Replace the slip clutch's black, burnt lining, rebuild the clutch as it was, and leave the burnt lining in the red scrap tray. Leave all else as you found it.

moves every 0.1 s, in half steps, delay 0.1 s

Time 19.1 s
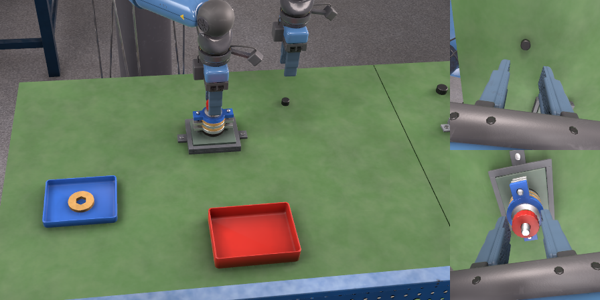C545 R504741529500600500508500400042e447686585 L548738562500600499512499401040e529684639

R500500500500502500500
R500498500500500500460
R500498500500500500460
R500500500500500500460
hold
R500500500500500500467
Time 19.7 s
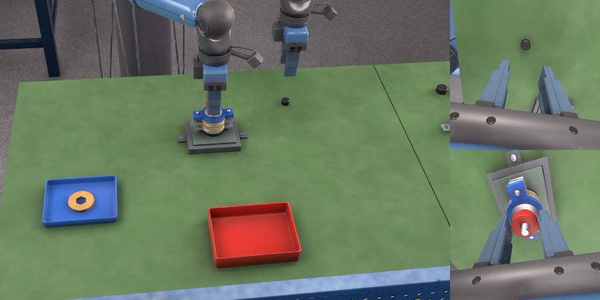C545 R504741529500600500504500400033e447685585 L548738562500600499512499401040e529684639

hold
R500500500500492500500
R500500500500454500500
R500500500500416500500
R500500500500400500500
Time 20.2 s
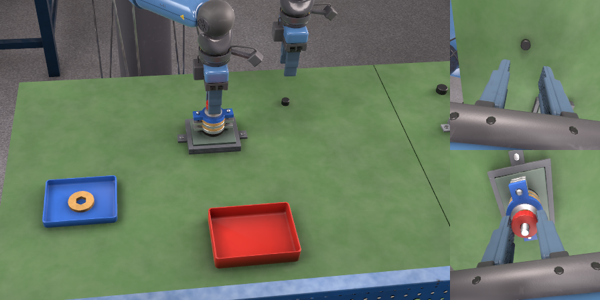C545 R504741529500600500520500402032e447685585 L548738562500600499512499401040e529684639

R500500500500398500500
R500500500500398500500
R500500500500396500500
R500500500500396500500
R500500500500396500500
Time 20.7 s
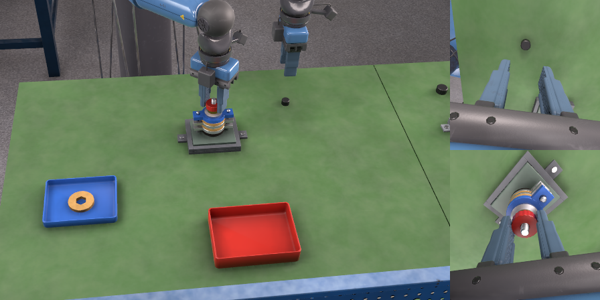C545 R504741529500600500588500452032e447685585 L548738562500600499512499401040e529684639

R500500500500396500500
R500500500500396500500
R500500500500396500500
R500500500500398500500
R499500501500398500500
